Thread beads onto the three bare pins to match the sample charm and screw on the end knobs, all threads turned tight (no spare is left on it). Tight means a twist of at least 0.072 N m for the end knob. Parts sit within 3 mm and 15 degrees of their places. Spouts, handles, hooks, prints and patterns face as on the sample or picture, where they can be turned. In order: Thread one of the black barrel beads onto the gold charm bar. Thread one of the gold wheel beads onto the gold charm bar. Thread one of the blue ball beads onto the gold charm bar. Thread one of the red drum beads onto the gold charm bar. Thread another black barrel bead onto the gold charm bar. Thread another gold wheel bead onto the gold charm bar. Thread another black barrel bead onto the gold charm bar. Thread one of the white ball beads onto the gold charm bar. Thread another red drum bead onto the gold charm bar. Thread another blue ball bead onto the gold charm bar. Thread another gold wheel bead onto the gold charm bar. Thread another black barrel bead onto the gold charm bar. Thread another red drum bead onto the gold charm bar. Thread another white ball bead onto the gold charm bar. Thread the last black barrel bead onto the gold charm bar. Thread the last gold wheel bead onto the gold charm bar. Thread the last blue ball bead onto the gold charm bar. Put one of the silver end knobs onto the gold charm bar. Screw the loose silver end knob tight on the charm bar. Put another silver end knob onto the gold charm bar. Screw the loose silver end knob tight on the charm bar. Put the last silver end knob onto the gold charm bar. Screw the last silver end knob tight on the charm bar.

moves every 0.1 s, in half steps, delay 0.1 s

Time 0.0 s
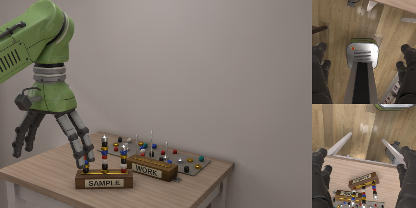C513 R450563418500600500405500531126t518426647i518574647m482574647r482426647e400528366 L375563460500600500595500469126t518574647i518426647m482426647r482574647e321521409

R499498499 L499498499
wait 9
B503498504
B510492515
B520485530
B530478543
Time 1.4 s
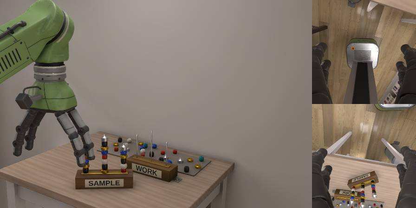C513 R450562421500600500405500530126t518426647i518574647m482574647r482426647e402528368 L374562461500600500596500470126t518574647i518426647m482426647r482574647e322521410

R507506507 B538472554
B544468563
B548466569
B549465571
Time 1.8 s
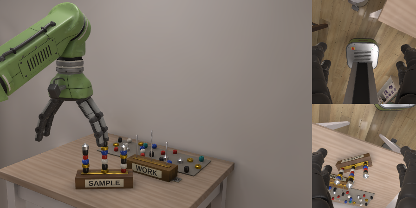C513 R454563450500600500401500514126t518426647i518574647m482574647r482426647e414528391 L373563478500600500599500486126t518574647i518426647m482426647r482574647e328521419

L493500499 B548466569
B545469565
B540472558
B532476548
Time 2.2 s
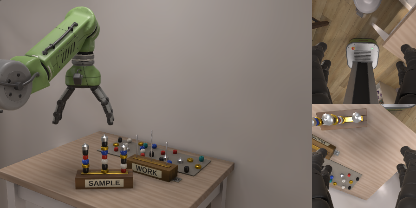C513 R451563490500600500400500493126t518426647i518574647m482574647r482426647e424528422 L366563500500600500600500507126t518574647i518426647m482426647r482574647e334521432

B524482535
B514490521
hold
hold
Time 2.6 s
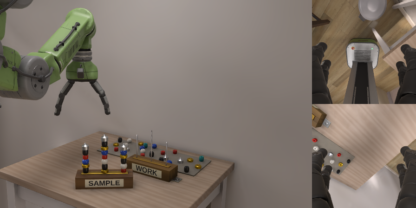C513 R446563510500600500402500481126t518426647i518574647m482574647r482426647e427528439 L360563511500600499598500519126t518574647i518426647m482426647r482574647e336521439

hold
hold
hold
hold
